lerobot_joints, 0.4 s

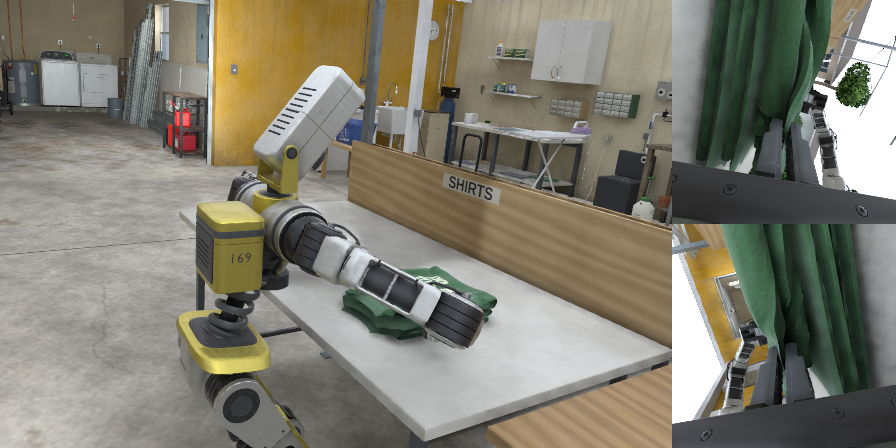R joints 69 65 -100 107 -5 35 -25, 399 -103 874, 12 97 -22, -2 -21 -98, 6. L joints 75 71 -109 109 0 39 -31, 384 137 877, 14 -97 -21, 3 -21 98, 6. Torso joints 346. Base. Camera -463 -1200 1465, 47 84 -27, 88 -46 8
{"right_j1.pos": 69.2, "right_j2.pos": 64.7, "right_j3.pos": -100.3, "right_j4.pos": 107.3, "right_j5.pos": -5.0, "right_j6.pos": 35.4, "right_j7.pos": -25.4, "right_grip.pos": 5, "left_j1.pos": 75.3, "left_j2.pos": 70.8, "left_j3.pos": -108.7, "left_j4.pos": 109.3, "left_j5.pos": 0.1, "left_j6.pos": 38.8, "left_j7.pos": -30.7, "left_grip.pos": 6, "t1.pos": 346.3, "forward.pos": 0.0, "left.pos": 0.0, "turn_left.pos": 0.0}

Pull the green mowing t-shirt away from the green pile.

{"right_j1.pos": 68.5, "right_j2.pos": 63.1, "right_j3.pos": -100.7, "right_j4.pos": 109.6, "right_j5.pos": -1.4, "right_j6.pos": 29.9, "right_j7.pos": -28.6, "right_grip.pos": 6, "left_j1.pos": 73.7, "left_j2.pos": 70.0, "left_j3.pos": -107.5, "left_j4.pos": 110.7, "left_j5.pos": 2.0, "left_j6.pos": 35.8, "left_j7.pos": -32.4, "left_grip.pos": 6, "t1.pos": 346.9, "forward.pos": 0.0, "left.pos": 0.0, "turn_left.pos": 0.0}
